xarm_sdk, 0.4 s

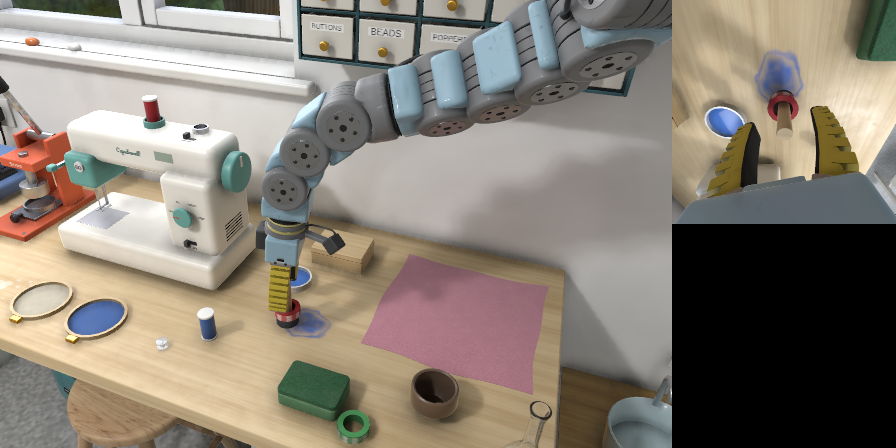R 541 -48 66, 9 1 -100, -26 97 -1, 66. Base. Camera 196 572 651, 31 -78 -54, -93 -37 0
arm.set_servo_cartesian([540.7, -47.9, 66.5, -179.3, 5.3, -165.2])
arm.set_gripper_position(614)
base.move(0.0, 0.0, 0.0)

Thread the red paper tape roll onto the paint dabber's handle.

arm.set_servo_cartesian([559.6, -49.6, 133.4, -179.9, 5.1, -165.2])
arm.set_gripper_position(608)
base.move(0.1, 0.0, 0.0)
